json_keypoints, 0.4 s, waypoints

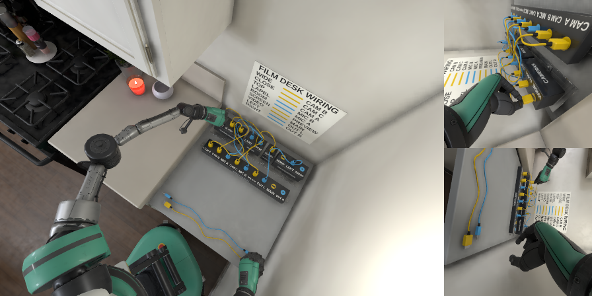R 475 -115 140, 71 -21 -67, 30 96 1, 16, tips 15 25 124, 15 69 125, 7 43 74, -10 40 67, -21 39 60. L 680 476 106, 68 32 -66, -43 90 -1, 0, tips 11 -41 125, 16 -57 127, 7 -43 67, -9 -39 59, -21 -39 54. Base. Camera 346 78 1028, 25 27 -93, 86 -51 8
{"right": {"points": [390.0, -89.6, 220.7, 470.1, -132.4, 140.2, 480.7, -98.1, 140.6], "thumb": [14.9, 25.1, 124.4], "index": [15.3, 69.0, 125.0], "middle": [6.7, 43.0, 74.3], "ring": [-9.8, 39.7, 66.6], "little": [-20.9, 38.8, 59.7]}, "left": {"points": [598.1, 437.3, 185.1, 675.6, 484.9, 106.1, 684.2, 466.9, 106.3], "thumb": [11.5, -40.9, 124.7], "index": [15.6, -56.6, 126.8], "middle": [6.7, -43.5, 66.7], "ring": [-9.4, -39.4, 58.8], "little": [-21.0, -39.5, 53.5]}, "base": [0.0, 0.0, 0.000]}

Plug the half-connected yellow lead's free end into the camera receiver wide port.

{"right": {"points": [392.0, -87.9, 220.2, 471.9, -130.7, 139.6, 482.4, -96.6, 139.9], "thumb": [14.8, 24.9, 124.5], "index": [15.2, 68.7, 125.0], "middle": [6.7, 43.0, 74.4], "ring": [-9.9, 39.7, 66.5], "little": [-21.1, 39.2, 59.4]}, "left": {"points": [598.4, 442.4, 168.2, 674.5, 490.3, 88.2, 683.1, 472.3, 88.1], "thumb": [16.0, -57.4, 118.9], "index": [18.9, -37.4, 119.6], "middle": [6.6, -43.5, 63.7], "ring": [-9.4, -40.5, 57.1], "little": [-21.0, -40.4, 51.8]}, "base": [0.0, 0.1, 0.000]}
